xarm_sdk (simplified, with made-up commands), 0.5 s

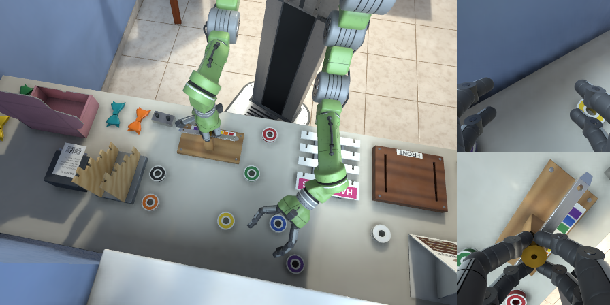R 489 -13 140, 0 0 -100, -50 -87 0, 0, tips 18 -8 147, 18 8 147, -18 10 147, -18 -8 147. L 663 315 132, 84 -23 -50, -26 -97 0, 87, tips 18 52 147, 18 -52 147, -18 -51 147, -18 51 147. Base. Camera 794 267 1013, -30 -20 -93, -56 83 1
right.set_servo_cartesian([488.9, -13.0, 140.3, 179.9, 0.1, -29.9])
right.set_gripper_position(2)
right.move_thumb(18.3, -7.9, 147.4)
right.move_index(18.4, 8.3, 146.7)
right.move_middle(-18.4, 9.9, 147.1)
right.move_ring(-18.4, -7.8, 147.4)
left.set_servo_cartesian([663.5, 315.5, 131.5, -180.0, -60.0, -15.2])
left.set_gripper_position(588)
left.move_thumb(18.4, 51.8, 146.9)
left.move_index(18.4, -51.5, 146.7)
left.move_middle(-18.4, -51.4, 146.8)
left.move_ring(-18.4, 51.4, 146.8)
base.move(0.0, 0.0, 0.0)

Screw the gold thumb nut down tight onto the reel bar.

right.set_servo_cartesian([489.0, -12.9, 139.9, 180.1, -0.1, -92.0])
right.set_gripper_position(4)
right.move_thumb(18.4, 1.6, 142.8)
right.move_index(18.4, -5.0, 140.4)
right.move_middle(-18.4, -4.7, 140.0)
right.move_ring(-18.4, 6.6, 139.6)
left.set_servo_cartesian([663.5, 315.4, 131.5, -179.9, -60.0, -15.2])
left.move_thumb(18.4, 51.2, 146.3)
left.move_index(18.4, -51.8, 146.7)
left.move_middle(-18.4, -51.7, 146.7)
left.move_ring(-18.4, 51.7, 146.8)
base.move(0.1, 0.1, 0.0)
